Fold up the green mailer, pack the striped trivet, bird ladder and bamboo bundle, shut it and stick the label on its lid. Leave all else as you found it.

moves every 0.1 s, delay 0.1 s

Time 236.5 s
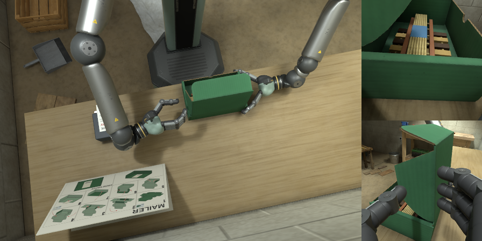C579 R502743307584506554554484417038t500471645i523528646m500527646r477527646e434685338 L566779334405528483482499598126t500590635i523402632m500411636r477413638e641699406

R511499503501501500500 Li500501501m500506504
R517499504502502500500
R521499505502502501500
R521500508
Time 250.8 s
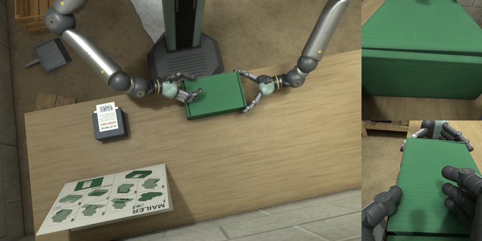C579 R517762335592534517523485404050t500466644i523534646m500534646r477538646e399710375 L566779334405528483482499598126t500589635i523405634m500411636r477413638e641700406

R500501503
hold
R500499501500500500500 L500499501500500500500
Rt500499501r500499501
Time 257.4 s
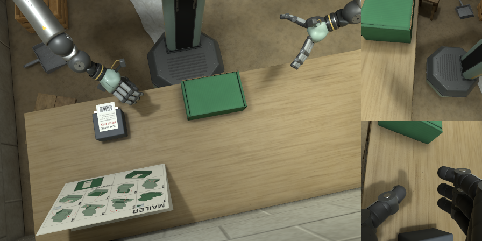C579 R454751322570564468523437426040t500471645i523528646m500528646r477528647e373653397 L603738371425564485480499598126t500602625i523399629m500398628r477399629e658663455

R444500490481506511500
R444500489481505511500
R447501490483505511500
R457500492486505509500
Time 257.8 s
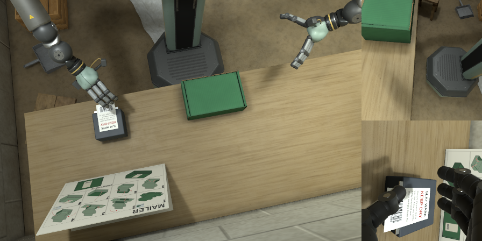C579 R429751316556562445530423444040t500471645i523528646m500528646r477528647e373645401 L603738371425564485480499598126t500602625i523399629m500398628r477399629e658663455

R469500495489503506500
R484500499494502503500
R496500501498501501500
hold
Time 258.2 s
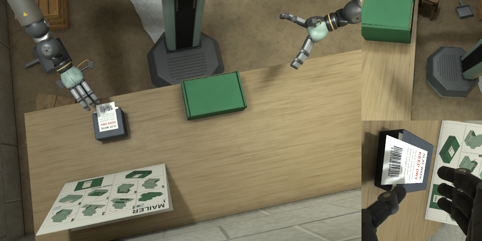C579 R418751314549558435533419452040t500471645i523528646m500528646r477528647e373644401 L603737371425564485480499598126t500602625i523399629m500398628r477399629e658663455

hold
R501499501
hold
L501500501
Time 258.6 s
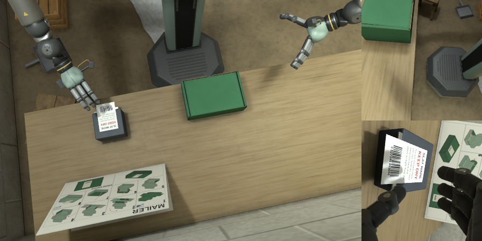C579 R418751314549558435533419453040t500471645i523528646m500528646r477528647e373644401 L603738371425564485480499598126t500602625i523399629m500398628r477399629e658663455

R501499500
hold
hold
hold
B498500500
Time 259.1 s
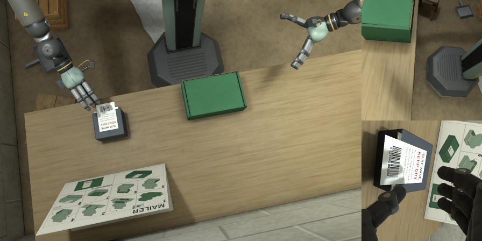C579 R418751313549558435533419453040t500471645i523528646m500528646r477528647e373645401 L604738371425564485480499598126t500602625i523399629m500398628r477399629e658663455

B488500500
B474500500
B465500499
B467500499
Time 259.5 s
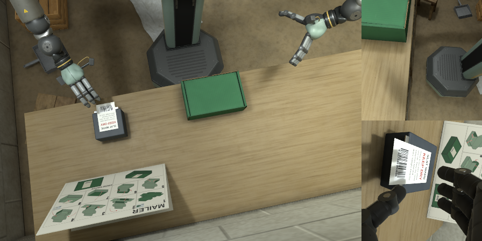C579 R417751322549558435533419452040t500471645i523528646m500528646r477528647e371644410 L602738380425564485480499598126t500602625i523399629m500398628r477399629e656663464

B479500500
L501501496
hold
hold
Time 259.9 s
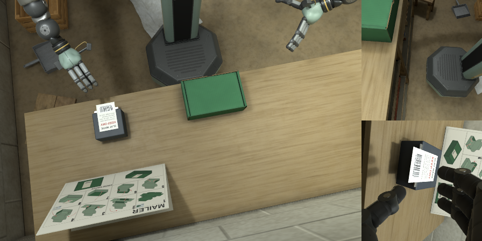C579 R415751329549558434533418453040t500471645i523528646m500528646r477528647e370645416 L600737387425565485480500598126t500602625i523399629m500398628r477399629e655663469

hold
hold
hold
hold
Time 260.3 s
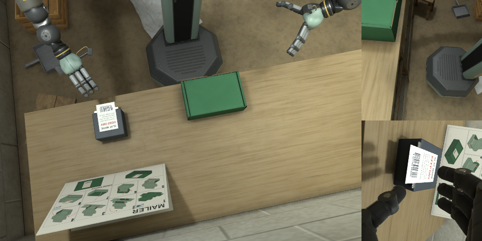C579 R415751328549558434533418453040t500471645i523528646m500528646r477528647e370644415 L600737386425564485480499598126t500602625i523399629m500398628r477399629e655663469

hold
hold
R501501499 Li500501500m500501500r500501500
R501505501496500498500 L500499502t500497503i500505503m500505503r500505503
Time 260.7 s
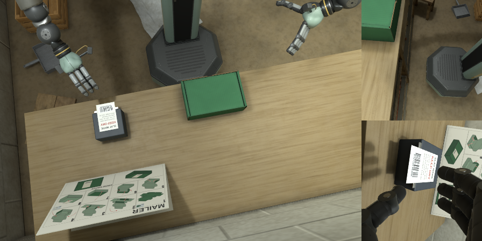C579 R416751327549558435533419452040t500471645i523528646m500528646r477528647e370645415 L601738385425564485480499598126t500602625i523400630m500398629r477400630e655663469

R503512501493500495500 Lt500493507i500508505m500508505r500508505
R505520498489500492500 Lt500490509i500509505m500509505r500509505
R506525494486499491500 Lt500488510i500510507m500510507r500511507
R507528493485499490500 Lt500488510i500511508m500511508r500511508
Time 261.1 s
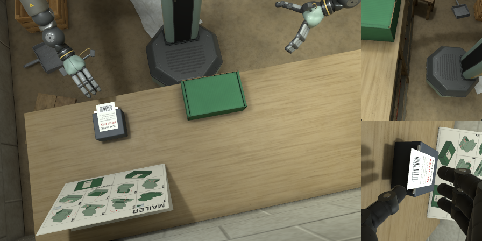C579 R418759326554542427524409466040t500471645i523528646m500528646r477528647e369661413 L601737386425564485480499598126t500594633i523410636m500409635r477410636e655663469

R508527493485500490500 Lt500488509i500512508m500512508r500511508
R510522493488500492500 Lt500487508i500512507m500512507r500511507
R510513490492500495500 Lt500487507i500512505m500512506r500512505
R509506488 Lt500487505i500512504m500512504r500512504
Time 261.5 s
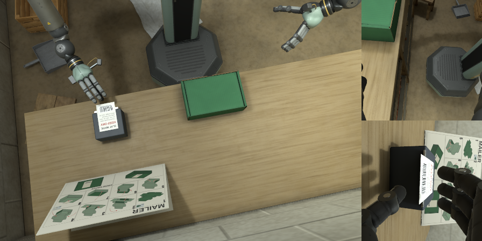C579 R421768322559522422513403482040t500471645i523528646m500528646r477528647e373683410 L600737386425565485480499598126t500580642i523423645m500422644r477423645e655663469

R508502487 Lt500490503i500510502m500510502r500511502
R507500488499500500500 Lt500493501i500509501m500509501r500509501
R507500489 Li500509500m500509500r500509500
R506499490 Lt500497500i500510500m500510500r500510500
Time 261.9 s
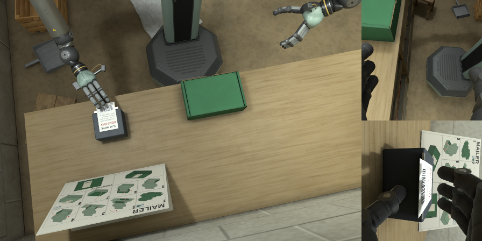C579 R425769316559521422513402484040t500471645i523528646m500528646r477528647e374687409 L601738386425564485480499598117t500570645i523436647m500435647r477436647e655663469

R504499493 Lt500494500i500510500m500511500r500511500
R502499497 Lt500491500i500511500m500511500r500511500
Lt500489500i500511500m500511500r500511500
Lt500490500i500511500m500511500r500511500
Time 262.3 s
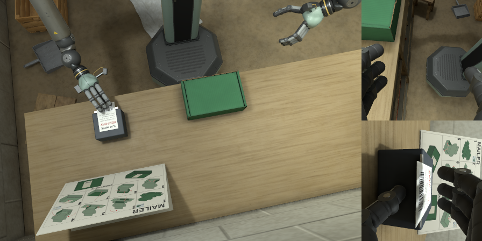C579 R426768314559521422513402484040t500471645i523528646m500528646r477528647e375688408 L601738386425564485480499598095t500562645i523449647m500449647r477450647e655663469

Lt500490500i500511500m500511500r500511500
Lt500491500i500512500m500511500r500511500
Lt500490500i500512500m500512500r500512500
R499499501 Lt500489500i500512500m500512500r500512500
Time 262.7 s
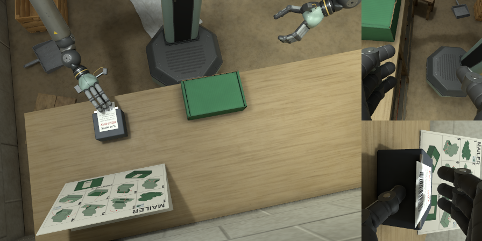C579 R426768314559521422513402484040t500471645i523528646m500528646r477528647e375688408 L601738386425564485480499598072t500552646i523463647m500462647r477463647e655663469

Lt500489500i500512500m500512500r500512500
Lt500489500i500512500m500512500r500512500
Lt500490500i500505500m500505500r500506500
Lt500490500i500505500m500505500r500505500
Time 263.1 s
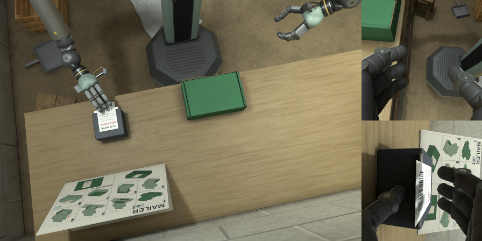C579 R426768314559521422513402484040t500471645i523528646m500528646r477528647e375687408 L601738386425564485480499598046t500539646i523476647m500475647r477476647e655663469

Lt500489500m500503500
Rt500501500 Lt500488499
Rt500504500i500497500m500497500r500496500 Lt500497499
Rt500505500i500496500m500496500r500495500 Lt500494498i500504499m500504499r500503499
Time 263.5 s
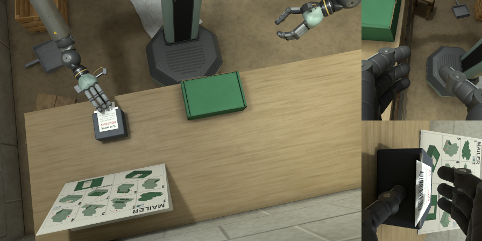C579 R426768314559521422513402484038t500471645i523528646m500527646r477527647e375687408 L601738386425564485480499598034t500529645i523478647m500478647r477478647e655663469

Rt500505500i500496500m500496500r500495500 Lt500498500i500500499m500501500r500500499
Rt500505500i500496500m500496500r500495500 Lt500495500i500499500r500499500
Rt500505500i500496500m500496500r500495500
Rt500505500i500496500m500496500r500495500 Lt500496499i500502500m500502500r500502500
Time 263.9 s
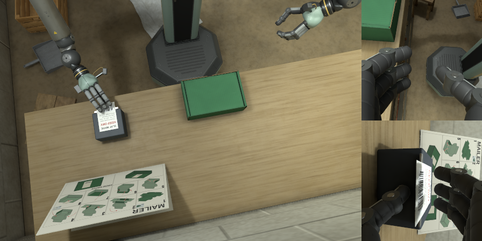C579 R426768314559521422513402484028t500477645i523523646m500522646r477521647e375687408 L600738386425564485480499598029t500526645i523478646m500479647r477478647e655663469

Rt500505500i500496500m500496500r500495500 Lt500490497i500506499m500505499r500506499
Rt500505500i500496500m500496500r500495500 Lt500499500i500501500m500499500r500501500
Rt500505500i500496500m500496500r500495500 Li500498500r500498500
Rt500505500i500496500m500496500r500495500
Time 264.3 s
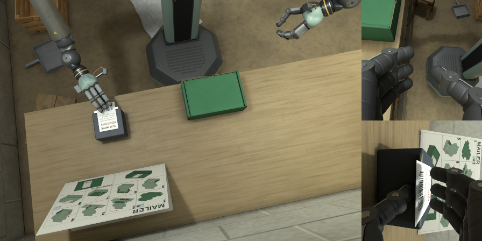C579 R426768314559521422513402484018t500483645i523518646m500518646r477515647e375687408 L601738386425564485480499598024t500522644i523481646m500480646r477481646e655663469

Rt500505500i500496500m500496500r500495500
Rt500505500i500496500m500496500r500495500
Rt500505500i500496500m500496500r500495500
Rt500505500i500496500m500496500r500495500
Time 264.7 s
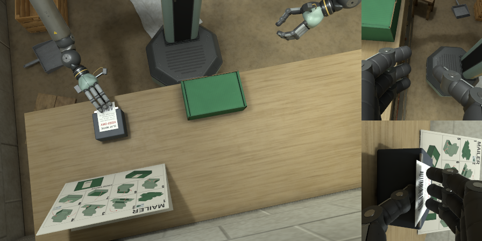C579 R426768314559521422513402484006t500489645i523513646m500513646r477509647e375687408 L601738386425564485480499598027t500523644i523479646m500479646r477479646e655663469

Rt500505500i500496500m500496500r500495500
Rt500505500i500496500m500496500r500496500
Rt500502500i500496500m500496500r500499500
Rt500499500i500495500m500496500
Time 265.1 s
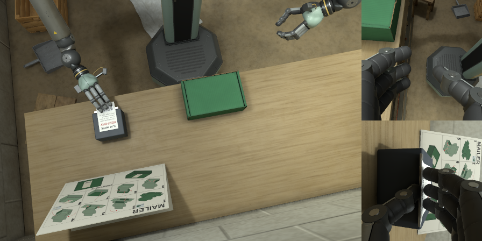C579 R426768314559521422513402484000t500491645i523510647m500509646r477507647e375687408 L600737386425564485480499598027t500523644i523479646m500479646r477479646e655663469

Ri500501500m500495500
Rt500505498i500499499m500500499r500497498
Rt500510496i500498498m500499499r500495498
Rt500513494i500495498m500497498r500494497
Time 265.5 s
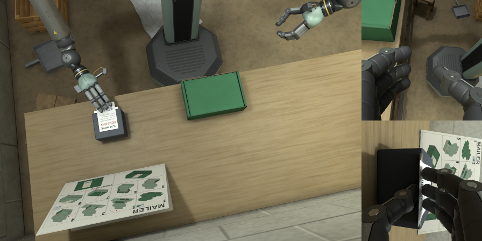C579 R426768314559521422513402484000t500492645i523509646m500508646r477506647e375687408 L601738386425564485480499598027t500523644i523479646m500479646r477479646e655663469

Rr500494498
Rt500511495i500494498m500495498
hold
hold
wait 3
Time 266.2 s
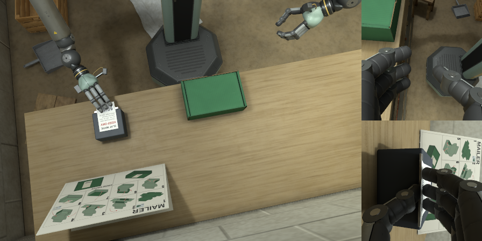C579 R426768314559521422513402484000t500493645i523509646m500507646r477506647e375687408 L601738386425564485480499598027t500523644i523479646m500479646r477479646e655663469

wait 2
R499498504
R498497506
R498495511
R497492514501500500500
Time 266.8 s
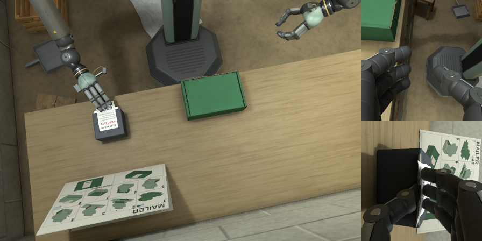C579 R425767316559521422513402484000t500495644i523507646m500508646r477505647e374686409 L601738386425564485480499598027t500523644i523479646m500479646r477479646e655663469

R497485518502500501500t500508496m500494497r500494497
R496479520502500502500
R496477521502500502500t500505497m500491496r500498499
R497477521503500502500
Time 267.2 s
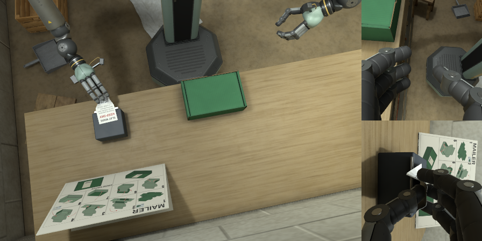C579 R424760324558525422515403480000t500496643i523504644m500509647r477501645e370674411 L600737386425564485480499598027t500523644i523479646m500479646r477479646e655663469

R497480518t500505498m500490496r500501501
R498485514501500501500
R498492507
R499497503
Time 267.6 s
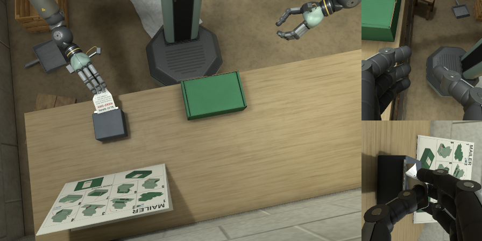C579 R422753330557528423517404478000t500496643i523504644m500509647r477502646e369664413 L601737386425564485480499598027t500523644i523479646m500479646r477479646e655663469

hold
hold
R512497504m500489495r500499500
R526495508
R539492512500499500500
